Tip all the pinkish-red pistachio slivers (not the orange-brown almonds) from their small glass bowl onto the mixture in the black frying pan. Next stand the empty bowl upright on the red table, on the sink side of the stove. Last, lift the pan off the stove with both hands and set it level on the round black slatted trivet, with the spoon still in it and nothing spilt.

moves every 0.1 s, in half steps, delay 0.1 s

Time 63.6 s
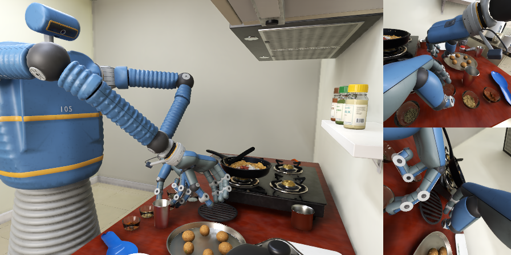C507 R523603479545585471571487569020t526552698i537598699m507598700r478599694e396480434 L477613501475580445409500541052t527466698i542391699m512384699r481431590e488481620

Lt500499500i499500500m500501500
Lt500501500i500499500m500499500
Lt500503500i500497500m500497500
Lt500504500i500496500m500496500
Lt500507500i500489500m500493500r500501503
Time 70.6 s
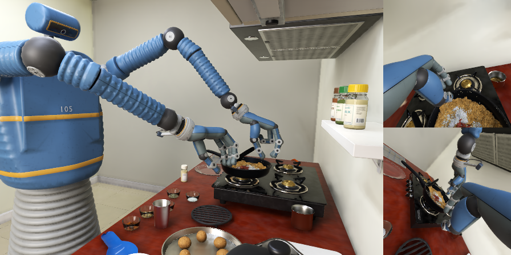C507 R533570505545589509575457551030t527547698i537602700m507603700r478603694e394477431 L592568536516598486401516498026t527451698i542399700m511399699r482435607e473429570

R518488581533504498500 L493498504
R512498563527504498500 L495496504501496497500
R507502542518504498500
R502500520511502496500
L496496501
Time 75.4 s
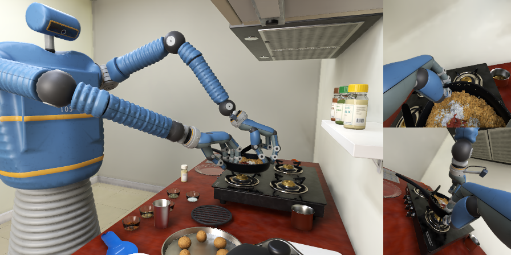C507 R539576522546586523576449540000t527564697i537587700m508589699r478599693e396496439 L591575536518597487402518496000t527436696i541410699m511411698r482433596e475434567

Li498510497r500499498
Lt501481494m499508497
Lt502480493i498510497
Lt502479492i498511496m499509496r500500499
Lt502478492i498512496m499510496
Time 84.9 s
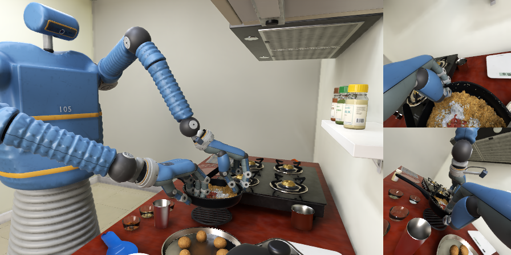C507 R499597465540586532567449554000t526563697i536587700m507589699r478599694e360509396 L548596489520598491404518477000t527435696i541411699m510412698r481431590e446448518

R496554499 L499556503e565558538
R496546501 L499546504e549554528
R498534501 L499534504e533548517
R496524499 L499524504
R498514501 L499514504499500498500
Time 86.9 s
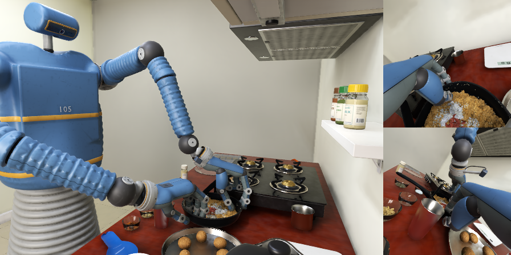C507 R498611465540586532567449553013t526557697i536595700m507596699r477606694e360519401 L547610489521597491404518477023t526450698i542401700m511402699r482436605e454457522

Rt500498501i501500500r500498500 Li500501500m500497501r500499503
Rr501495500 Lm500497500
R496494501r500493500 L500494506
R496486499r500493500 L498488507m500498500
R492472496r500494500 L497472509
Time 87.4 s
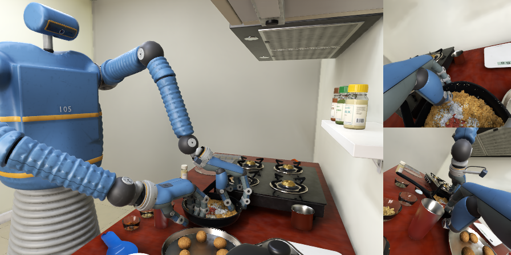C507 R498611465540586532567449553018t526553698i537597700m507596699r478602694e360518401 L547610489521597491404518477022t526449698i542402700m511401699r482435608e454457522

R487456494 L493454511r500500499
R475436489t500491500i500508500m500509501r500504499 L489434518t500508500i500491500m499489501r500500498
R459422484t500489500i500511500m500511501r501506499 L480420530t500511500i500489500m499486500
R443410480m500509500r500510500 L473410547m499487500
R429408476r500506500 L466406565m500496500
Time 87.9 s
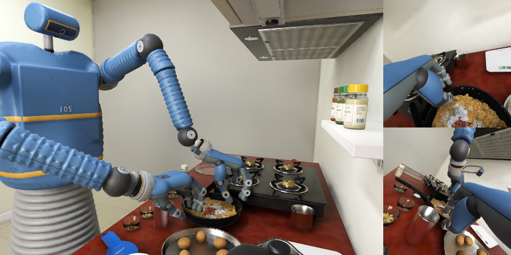C507 R494600463540586531567449553036t526544698i537606700m507606700r478604694e354508392 L546599492521597490404518477041t526457698i542393700m511389700r482435607e452444525

R423410476 L464410572m501503500
R426418478 L465418574m501505500
R438434484 L472434562
R456452489 L479452547
R473472494 L486472530
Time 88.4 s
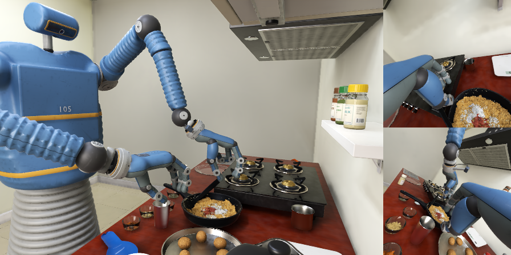C507 R479582458541586531567448553040t526542698i537608700m507608699r478609694e340495381 L539581506521597489404519477043t526460698i542391700m511390700r482435607e449425534

hold
hold
hold
R499496503
hold
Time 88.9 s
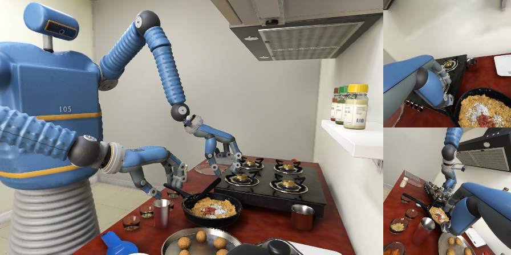C507 R477581457540586532567449553040t526542698i537608700m507608699r478609694e339494381 L538579508520597490404518477043t526460698i542391700m511390700r482435607e449423535

hold
hold
R499496504 L500498506
hold
hold
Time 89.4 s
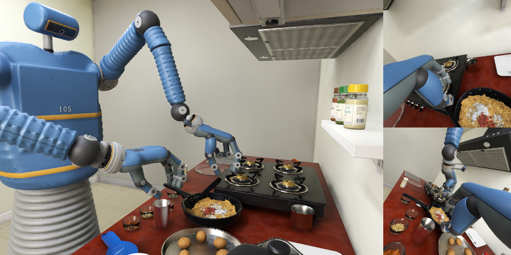C507 R477580457540586532567449553040t526542698i537608700m507608699r478609694e339493381 L538579508520597490404518477043t526460698i542391700m511390700r482435607e449423535

hold
hold
hold
hold
hold
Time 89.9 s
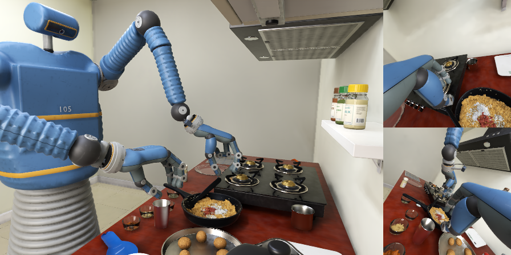C507 R477580457540586532567449554040t526542698i537608700m507608699r478609694e339493381 L538579509520597490404518477043t526460698i542391700m511390700r482435607e449423535

hold
hold
L499498503
hold
hold
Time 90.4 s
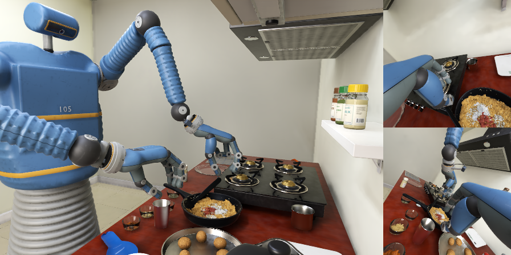C507 R477580457540586532567449553040t526542698i537608700m507608699r478609694e339493381 L538579508520597490404518477043t526460698i542391700m511390700r482435607e449423535

hold
hold
hold
hold
hold
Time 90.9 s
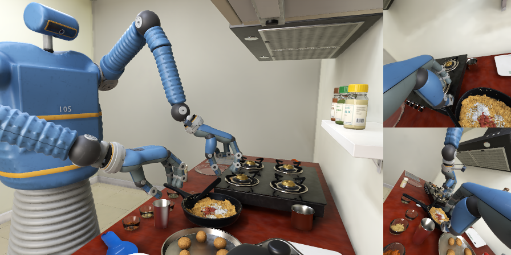C507 R477580457540586532567449553040t526542698i537608700m507608699r478609694e339493381 L538579508520597490404518477043t526460698i542391700m511390700r482435607e449423535

hold
hold
hold
hold
hold
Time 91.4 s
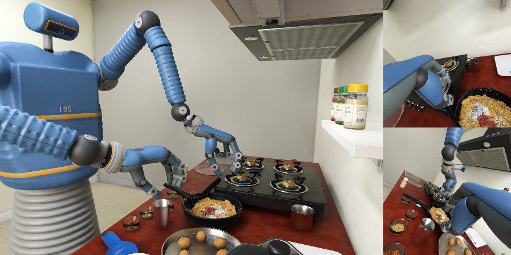C507 R477580457540586532567449553040t526542698i537608700m507608699r478609694e339493381 L538579508520597490404518477043t526460698i542391700m511390700r482435607e449423535

done
